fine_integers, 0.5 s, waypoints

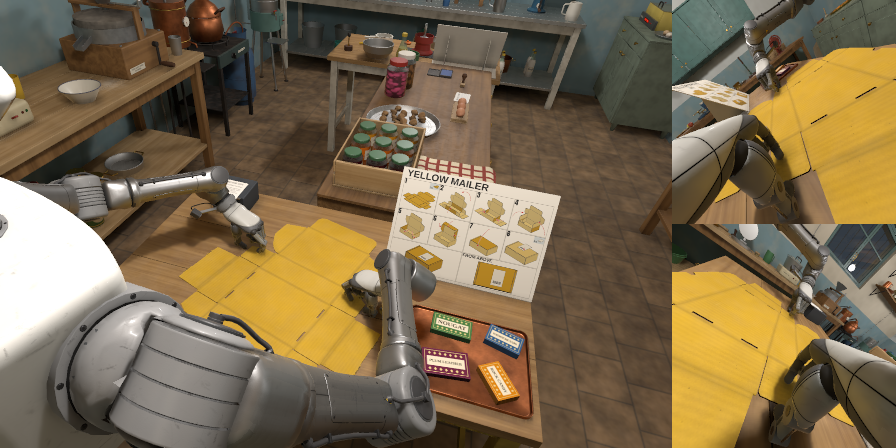R 657 -150 5, 3 14 -99, 20 97 14, 20, tips 16 26 121, 17 76 124, 7 47 80, -11 43 71. L 669 223 5, 2 -14 -99, -14 98 -14, 20, tips 16 -25 121, 17 -77 124, 7 -47 80, -11 -43 71. Base. Camera -33 -444 885, 68 37 -63, 51 -86 5
65678,-14971,514,3214,31000,2188,1984,1567,2566,12127,1706,7643,12353,675,4696,8021,-1068,4334,7103,66925,22293,539,-2229,31111,-2216,2031,1562,-2539,12141,1701,-7675,12365,668,-4704,8031,-1116,-4296,7097,0,0,0

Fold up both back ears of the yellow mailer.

65734,-14030,462,3224,30998,2201,2176,1564,2423,12271,1721,7679,12358,673,4701,8070,-1032,4332,7116,66939,21415,504,-2237,31134,-2214,2095,1555,-2480,12252,1740,-7635,12391,667,-4710,8068,-1118,-4295,7107,-11,-8,-4
